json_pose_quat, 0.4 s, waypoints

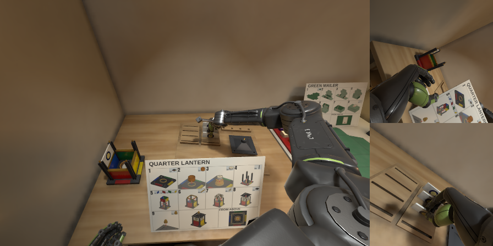R 558 -453 68, 1 1 -100, 85 -52 0, 1, tips 15 36 125, 24 52 126, 6 53 126, -10 40 66, -21 39 59. L 272 99 151, 42 -90 8, -88 -39 26, 26, tips 15 -27 124, 21 -67 125, 4 -67 126, -12 -68 122, -27 -70 109. Base. Camera 95 -40 678, 67 -34 -66, -45 -89 0
{"right": {"position": [0.558, -0.453, 0.068], "rotation": [0.001, -0.872, -0.490, -0.005], "gripper": 0.001, "thumb": [0.015, 0.036, 0.125], "index": [0.024, 0.052, 0.126], "middle": [0.006, 0.053, 0.126], "ring": [-0.010, 0.040, 0.066], "little": [-0.021, 0.039, 0.059]}, "left": {"position": [0.272, 0.099, 0.151], "rotation": [0.474, 0.614, -0.286, 0.563], "gripper": 0.026, "thumb": [0.015, -0.027, 0.124], "index": [0.021, -0.067, 0.125], "middle": [0.004, -0.067, 0.126], "ring": [-0.012, -0.068, 0.122], "little": [-0.027, -0.070, 0.109]}, "base": [0.000, 0.000, 0.000]}

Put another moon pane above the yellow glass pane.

{"right": {"position": [0.558, -0.451, 0.086], "rotation": [0.001, -0.871, -0.492, -0.004], "gripper": 0.000, "thumb": [0.016, 0.050, 0.120], "index": [0.022, 0.043, 0.123], "middle": [0.006, 0.046, 0.122], "ring": [-0.010, 0.040, 0.061], "little": [-0.020, 0.039, 0.056]}, "left": {"gripper": 0.025, "index": [0.021, -0.067, 0.126], "ring": [-0.012, -0.067, 0.122]}}
